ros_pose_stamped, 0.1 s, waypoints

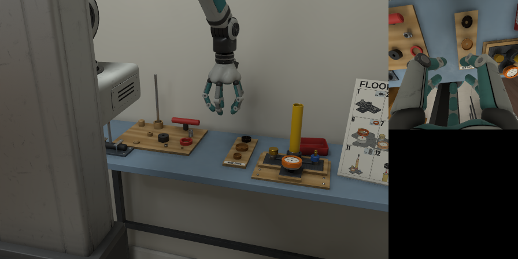R 612 -200 925, -1 0 -100, -90 -45 1, 54, tips 0 -35 147, 34 -11 147, 21 28 147, -20 28 147, -34 -11 147. Base. Camera -592 -443 1356, 89 26 -38, 27 -96 -2
pose: {position: {x: 0.6116, y: -0.2004, z: 0.9251}, orientation: {x: 0.850, y: -0.527, z: -0.002, w: 0.004}}
gripper: {position: 0.0541}
thumb: {thumb_x: 0.0000, thumb_y: -0.0352, thumb_z: 0.1467}
index: {index_x: 0.0337, index_y: -0.0109, index_z: 0.1465}
middle: {middle_x: 0.0209, middle_y: 0.0285, middle_z: 0.1466}
ring: {ring_x: -0.0202, ring_y: 0.0282, ring_z: 0.1466}
little: {little_x: -0.0335, little_y: -0.0109, little_z: 0.1468}
base: {forward: 0.0000, left: 0.0000, turn_left: 0.000}

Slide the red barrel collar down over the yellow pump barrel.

pose: {position: {x: 0.6284, y: -0.1155, z: 0.8792}, orientation: {x: 0.921, y: -0.390, z: 0.000, w: -0.001}}
gripper: {position: 0.0545}
thumb: {thumb_x: 0.0000, thumb_y: -0.0345, thumb_z: 0.1466}
index: {index_x: 0.0336, index_y: -0.0110, index_z: 0.1466}
middle: {middle_x: 0.0209, middle_y: 0.0284, middle_z: 0.1464}
ring: {ring_x: -0.0199, ring_y: 0.0286, ring_z: 0.1464}
little: {little_x: -0.0331, little_y: -0.0110, little_z: 0.1465}
base: {forward: -0.0003, left: 0.0010, turn_left: 0.000}
